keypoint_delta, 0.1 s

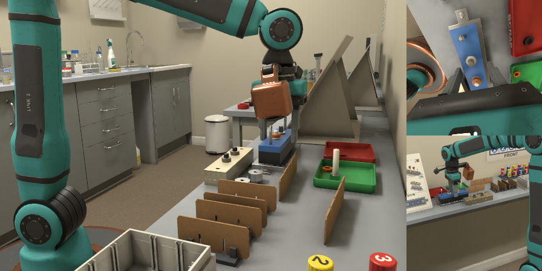R 160 192 750, 0 100 0, 90 0 -43, 57. Camera 244, -1 24 97, 100 4 0

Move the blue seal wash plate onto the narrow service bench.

R500500500524500489477500511
